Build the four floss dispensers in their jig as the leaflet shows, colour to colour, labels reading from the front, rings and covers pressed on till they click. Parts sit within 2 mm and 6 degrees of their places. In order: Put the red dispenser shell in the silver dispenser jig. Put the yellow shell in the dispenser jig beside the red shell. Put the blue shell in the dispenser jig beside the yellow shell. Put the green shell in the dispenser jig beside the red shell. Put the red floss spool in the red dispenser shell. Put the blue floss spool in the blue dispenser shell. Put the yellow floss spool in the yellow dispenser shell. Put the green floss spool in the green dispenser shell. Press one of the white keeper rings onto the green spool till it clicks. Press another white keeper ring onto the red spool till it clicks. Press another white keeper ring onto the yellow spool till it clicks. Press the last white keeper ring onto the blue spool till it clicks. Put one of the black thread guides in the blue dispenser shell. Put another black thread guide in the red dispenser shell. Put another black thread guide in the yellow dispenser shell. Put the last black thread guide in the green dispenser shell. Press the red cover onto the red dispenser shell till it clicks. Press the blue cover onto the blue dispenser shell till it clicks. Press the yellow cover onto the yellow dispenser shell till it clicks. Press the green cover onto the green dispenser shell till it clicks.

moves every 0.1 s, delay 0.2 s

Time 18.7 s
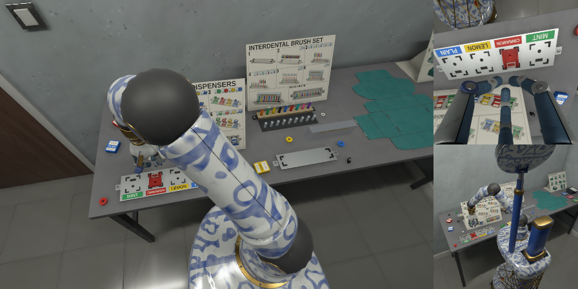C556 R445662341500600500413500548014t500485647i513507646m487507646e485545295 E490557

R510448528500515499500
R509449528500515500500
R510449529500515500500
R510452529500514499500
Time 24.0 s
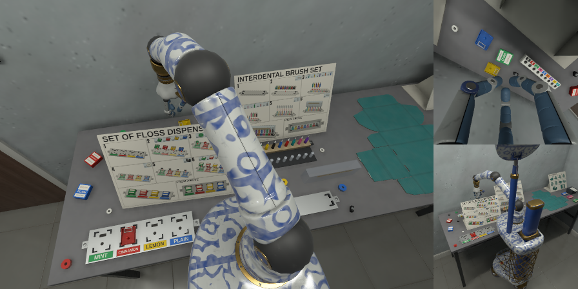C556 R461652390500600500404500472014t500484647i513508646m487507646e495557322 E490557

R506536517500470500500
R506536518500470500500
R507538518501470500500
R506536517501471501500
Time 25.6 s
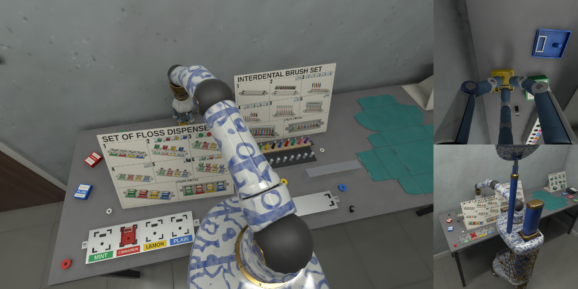C556 R466687406500600500469500405014t500484647i513508646m487507646e499588341 E490557

R499507502500498500500
R499511501
R500510500
R500506500
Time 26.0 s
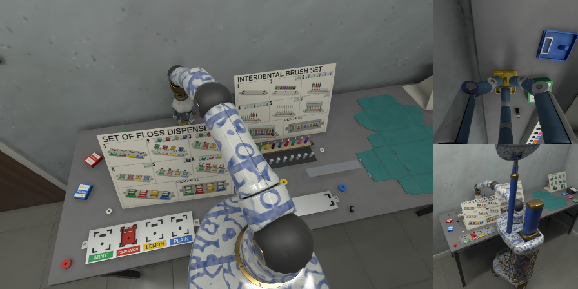C556 R466689407500600500472500404014t500484647i513508646m487507646e499591342 E490557

R500503500
R500501500
hold
hold
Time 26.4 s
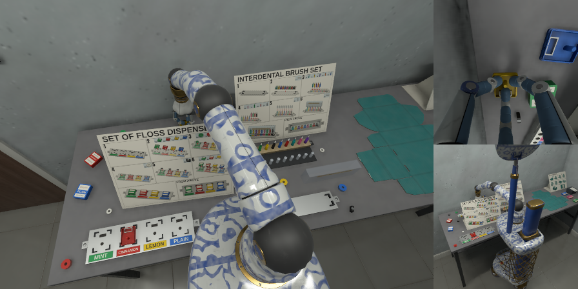C556 R466691407500600500472500404014t500484647i513508646m487507646e499593342 E490557

Rt500503500i498499501m502499501
Rt500506500i497497501m503498501
Ri496497500m504498500
Rt500506500i495497500m505497500
Rt500502499i494497499m501499499
Rt500500499i497498499
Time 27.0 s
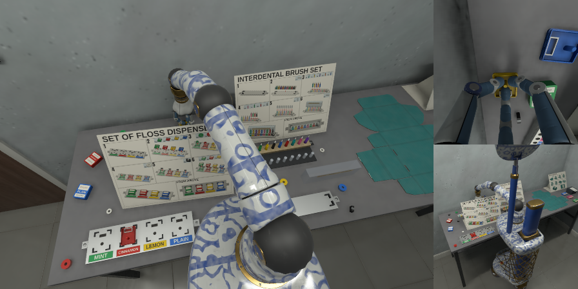C556 R466691407500600500472500404008t500489647i511506647m489506647e499593342 E490557

Rt500505497i494497496m507496496
Rt500510496i491495494m512494494
R500499500t500510496m512494494
R500492500
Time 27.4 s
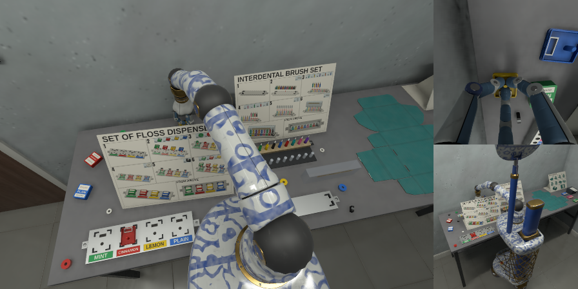C556 R466691407500600500472500404005t500490647i508504647m489506647e499593342 E490557

R500483499t500508496m511493494
R500471496500501500500i491494494
R499461491500504500500
R496453481500509500500i490494494m512492493
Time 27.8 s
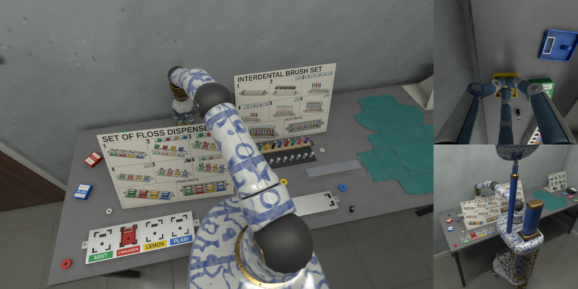C556 R466688407500600500472500404003t500491647i508505647m491506647e499590341 E490557

R494448471500513500500t500509495i489494493m513491492
R493446465499515500500t500510494i488493492m514491491e497447469
R493446465499515500500t500511494i487493492m515491491
R492446465499516500500
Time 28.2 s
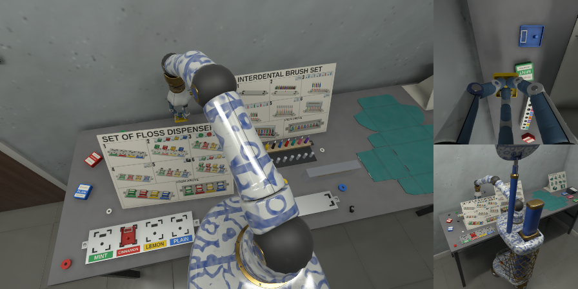C556 R464669400500600501461501408003t500491647i508504646m491506647e500571334 E490557

R493446464499516500500
R493447464498516500500
R492448463498516500500
R492450462499515500500
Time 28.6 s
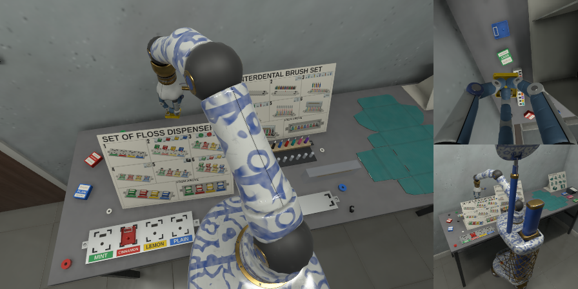C556 R461646385499600502441501419003t500492646i507504646m491506647e500551320 E490557

R493452459499516500500
R494459453498517499500
R495469447498517499500
R495482442499516500500
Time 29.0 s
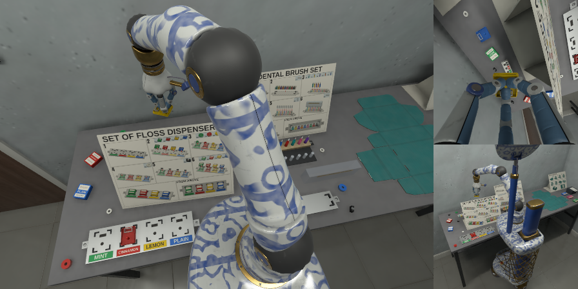C556 R458624369499600502424500435003t500492646i507504646m491506647e504538304 E490557

R496495439499516500500
R495508439499517500500
R494520442498517500500
R494533448498517500500m514490490
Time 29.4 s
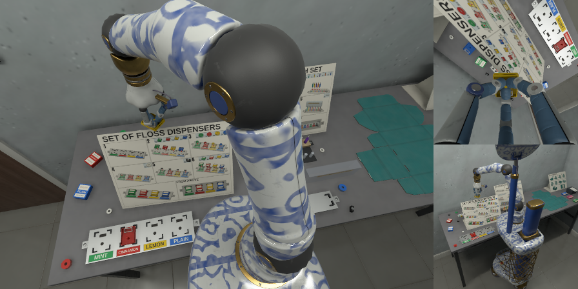C556 R456616345499600501411500455003t500492646i507504646m491506647e510529288 E490557

R493542454499517500500
R493547460499516500500
R493550463499516500500
R493551464499515500500e475508499
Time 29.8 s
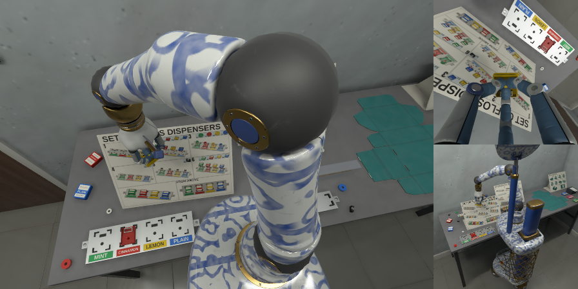C556 R453629322500600501402500479003t500492646i508504646m491505647e512527281 E490557

R493552464499515500500
R493552464500515501500
R493552465500516501500
R493552465500516501500
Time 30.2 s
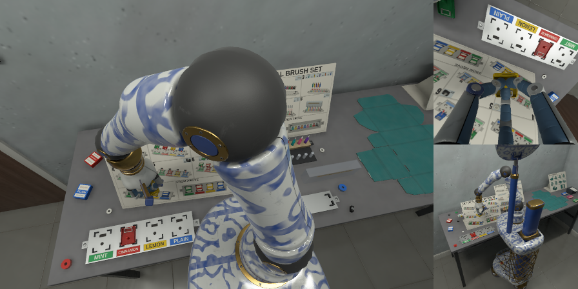C556 R450651306501600500400501502003t500492646i507504646m491505646e502531281 E490557

R493551466500515501500
R495545473499512501500
R496536481499508501500
R498525490500504501500
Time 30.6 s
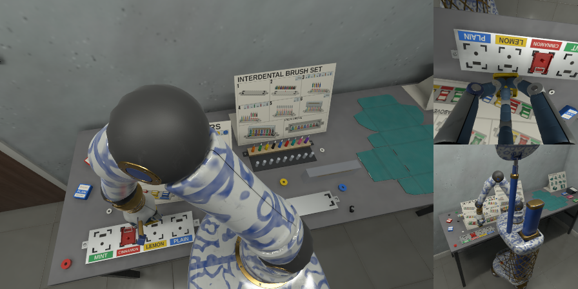C556 R448673291501600501403500525002t500492646i507504646m491505646e485539278 E490557

R499516496500502501500
R500508499t499509496i489495494m512491493
Rt499507497i491496496m510493494
Rt499508496
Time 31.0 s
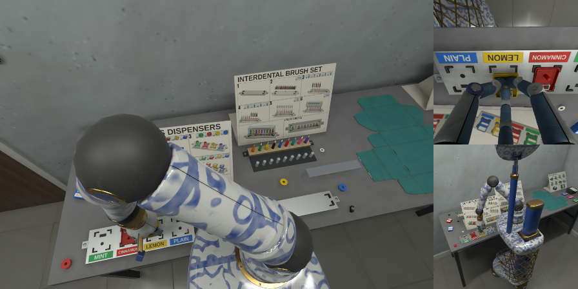C556 R447685286500600500406500533002t500492646i507504646m491505646e476547277 E490557

Rt499508496m511492493
Rt499508496i491496495
hold
R501501499503500500500
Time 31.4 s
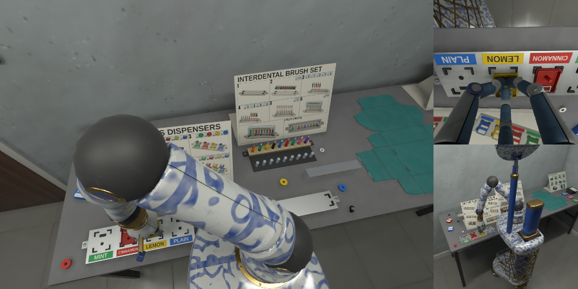C556 R447686286500600500406500534003t500491647i508505647m490505647e475547278 E490557

R504502497507501501500
R504503496508501502500
R502503498t499509495i490495494m513492492
R501503500t499508496i492496495m511493493
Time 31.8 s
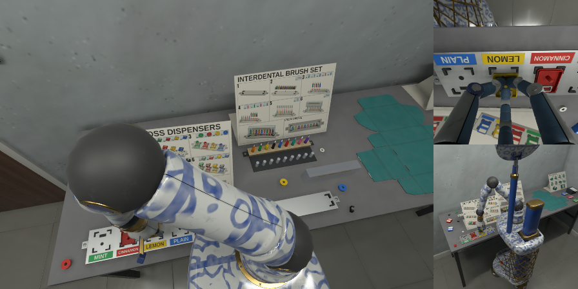C556 R448687285499600505406498534003t500491647i508505647m490505647e475547273 E490557

R501502499t499508496
R501502499497500499500t499508496
R500503501493500498500t499508496
R499503503493500498500
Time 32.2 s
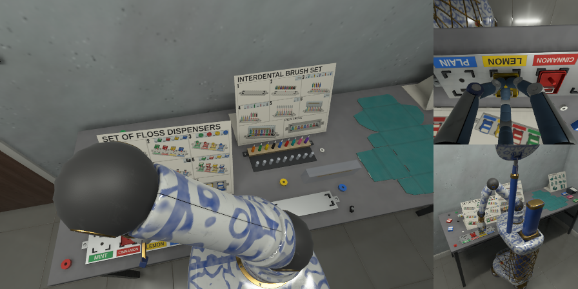C556 R448688285498600509406495534003t500491647i508504646m490505647e474548269 E490557

Rt499508496i491495495m512492493
Rt499510495i489494494m513492492
R500501500t499511494i488494492m514491491
Rt499511494i487493492
